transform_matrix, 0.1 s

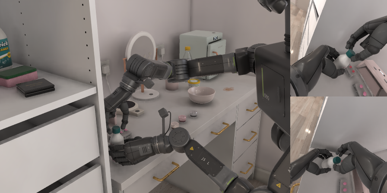R 631 -28 136, 1 0 -100, 92 38 1, 36, tips 14 21 124, 24 72 125, 7 72 125, -10 40 66, -22 39 59. L 627 -25 69, 62 -72 -31, -76 -66 0, 40, tips 15 -18 124, 21 -73 126, 4 -74 126, -12 -71 122, -27 -69 109. Camera 592 885 607, -7 -93 -37, -100 8 -3
right matrix: -0.381 0.925 0.006 0.631 0.925 0.381 0.001 -0.028 -0.002 0.006 -1.000 0.136; gripper: 0.036; thumb: 0.014 0.021 0.124; index: 0.024 0.072 0.125; middle: 0.007 0.072 0.125; ring: -0.010 0.040 0.066; little: -0.022 0.039 0.059
left matrix: 0.201 -0.756 0.624 0.627 -0.234 -0.655 -0.718 -0.025 0.951 -0.002 -0.308 0.069; gripper: 0.040; thumb: 0.015 -0.018 0.124; index: 0.021 -0.073 0.126; middle: 0.004 -0.074 0.126; ring: -0.012 -0.071 0.122; little: -0.027 -0.069 0.109

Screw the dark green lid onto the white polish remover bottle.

right matrix: -0.380 0.925 0.006 0.630 0.925 0.380 0.001 -0.029 -0.002 0.006 -1.000 0.136; gripper: 0.030; thumb: 0.015 0.026 0.124; index: 0.024 0.068 0.125; middle: 0.007 0.067 0.125; little: -0.021 0.039 0.059
left matrix: 0.201 -0.756 0.624 0.627 -0.233 -0.655 -0.719 -0.025 0.951 -0.001 -0.308 0.069; gripper: 0.026; thumb: 0.019 -0.060 0.109; index: 0.020 -0.049 0.119; middle: 0.005 -0.061 0.122; ring: -0.012 -0.065 0.120
